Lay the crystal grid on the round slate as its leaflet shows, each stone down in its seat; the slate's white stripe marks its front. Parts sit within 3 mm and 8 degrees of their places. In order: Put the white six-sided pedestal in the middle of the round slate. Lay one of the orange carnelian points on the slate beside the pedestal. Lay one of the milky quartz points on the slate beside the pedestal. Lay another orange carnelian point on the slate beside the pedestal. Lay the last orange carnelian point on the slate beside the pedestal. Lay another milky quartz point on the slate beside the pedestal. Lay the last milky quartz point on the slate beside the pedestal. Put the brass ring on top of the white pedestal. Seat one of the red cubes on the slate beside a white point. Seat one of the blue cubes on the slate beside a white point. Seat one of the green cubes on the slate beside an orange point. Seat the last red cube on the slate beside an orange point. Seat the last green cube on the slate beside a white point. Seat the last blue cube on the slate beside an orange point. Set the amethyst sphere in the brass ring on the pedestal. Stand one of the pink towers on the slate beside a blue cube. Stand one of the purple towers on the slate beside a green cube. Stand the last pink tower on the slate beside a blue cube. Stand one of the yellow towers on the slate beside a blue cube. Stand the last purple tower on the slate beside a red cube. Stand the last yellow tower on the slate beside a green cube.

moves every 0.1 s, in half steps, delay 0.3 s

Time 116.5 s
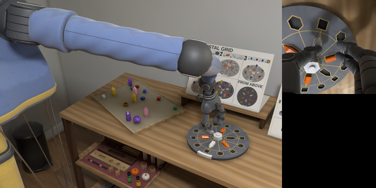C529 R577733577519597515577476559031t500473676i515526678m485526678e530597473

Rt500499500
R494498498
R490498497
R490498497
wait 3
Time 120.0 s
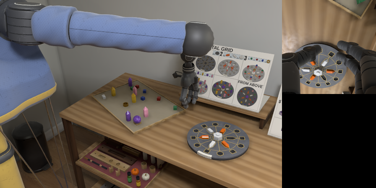C529 R545709596501600500556499583036t500470677i515528678m485528678e535589495

R432492555500462500500e500494560
R434494553500462500500e498506560
R435494554499462502500e496504562
R436496552499462502500e495500564
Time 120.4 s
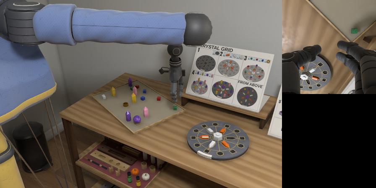C529 R531707609501600500529500596036t500470677i515528678m485528678e536584508

R438496554500462500500
R437494555500462500500e493484567
R435494554500462500500e490470577
R436490552500460500500e488474573
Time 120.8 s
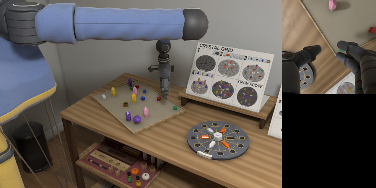C529 R517707621500600499501501600036t500470677i515528678m485528678e535584522

R434490553502460501500e487488565
R432490555502462501500
R431486556500462500500
R430486558500462500500
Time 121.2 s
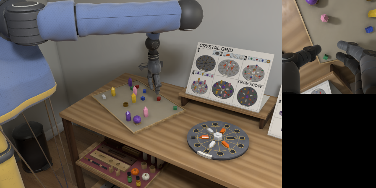C529 R504706633501600500473500596036t500470677i515528678m485528678e533580538

R429488559500462500500e474496575
R428488561500462500500e471494576
R426490563500462500500e467492582
R425494561500462500500
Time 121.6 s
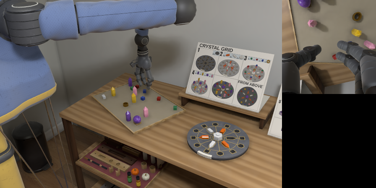C529 R490704644501600500447500585036t500470677i515528678m485528678e529579553

R421496563500460500500
R421496566500460500500
R417506568500462500500e447506588
R413514570500462500500e443510587
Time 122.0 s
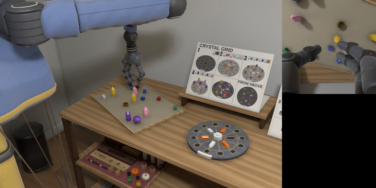C529 R475703658501600500425500566036t500470677i515528678m485528678e522577570

R413524570502464501500e439516586
R416534567502468501500
R425540561503476500500
R432550552501484498500
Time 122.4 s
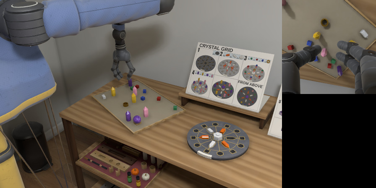C529 R458704672500600500409501542036t500470677i515528678m485528678e511577589

R450546540
R464544528
R480534513502500501500
R490522503e491514506
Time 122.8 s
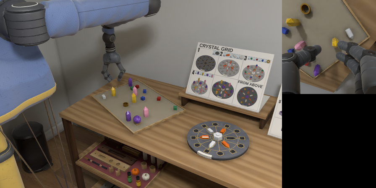C529 R442713686500600500403500524036t500470677i515528678m485528678e498583605

R497510500
hold
hold
hold
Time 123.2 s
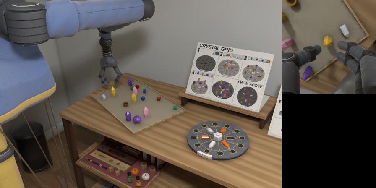C529 R437721690500600500403500523036t500470677i515528678m485528678e493589609

R501506496501502498500
R502516491501506498500
R502524491500506500500
R501526496
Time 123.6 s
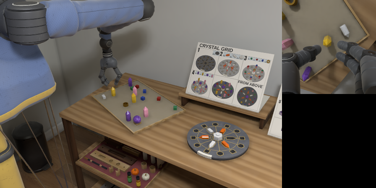C529 R437721690500600500403500524036t500470677i515528678m485528678e493589609

R498530499
R496530499
R497526500
R498518499
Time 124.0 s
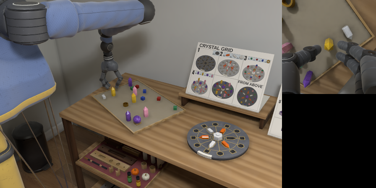C529 R438727688500600500404500527036t500470677i515528678m485528678e493592608

R497510498
hold
hold
Rt500505500i500496500m500496500
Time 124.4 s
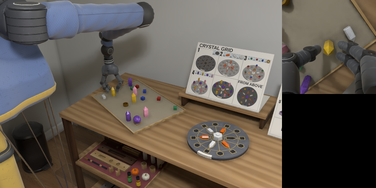C529 R438732688500600500404500527036t500470677i515528678m485528678e492596608

Rt500506500i500495500m500495500
Rm500495500
Rt500506500i500495500m500495500
Rt500506500i500495500m500495500
Rt500506500i500495500m500495500
